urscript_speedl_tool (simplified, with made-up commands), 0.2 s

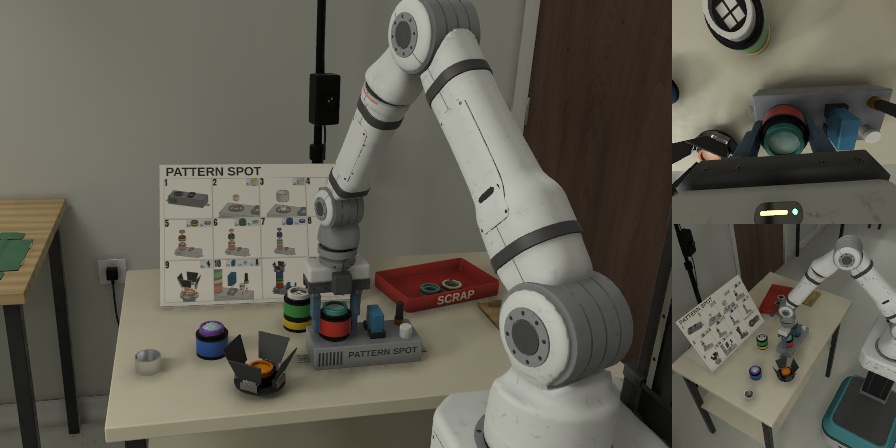R 19 597 1121, 0 100 0, 97 0 26, 58. Base. Camera 666, 1 34 94, 100 -4 0

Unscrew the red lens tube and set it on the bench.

speedl(in_tool([-0.003, 0.002, -0.005, 0.02, 0.03, -0.07]), a=5)
rq_move(142)
set_base([0.000, 0.000, 0.00])
